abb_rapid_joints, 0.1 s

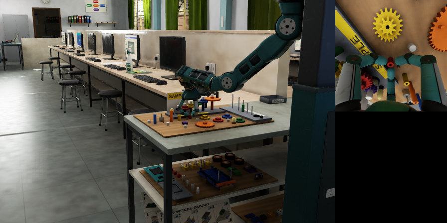R joints -28 41 60 -40 -95 -100, 571 178 795, 0 0 -100, -53 85 0, 22, tips 0 -19 136, 16 9 137, -17 10 137. Torso joints 612. Base. Camera -960 968 1241, 89 -38 -24, -40 -92 0
MoveAbsJ [-27.7,40.7,60.1,-40.2,-95.4,-100.4], vmax, fine, tool0;
g_MoveTo 21.8;
Set_thumb [0.0,-19.1,136.3];
Set_index [16.4,9.5,136.6];
Set_middle [-16.9,9.8,136.6];
Set_torso [612.5];
Set_base [0.0,0.0,0.0];

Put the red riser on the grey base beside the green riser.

MoveAbsJ [-27.8,40.6,59.4,-40.1,-94.8,-99.8], vmax, fine, tool0;
g_MoveTo 12.6;
Set_thumb [0.0,-14.5,136.3];
Set_index [12.6,6.6,136.5];
Set_middle [-13.2,6.9,136.6];
